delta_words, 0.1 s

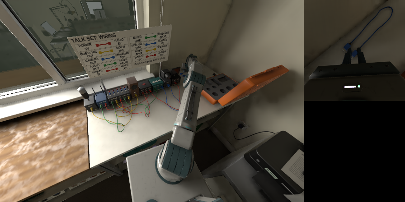R 343 573 906, 12 81 58, 98 0 -20, 18. Base. Camera 639, 0 75 66, 100 0 0

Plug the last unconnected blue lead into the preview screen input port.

R right 0 tipaway 0 B500500500
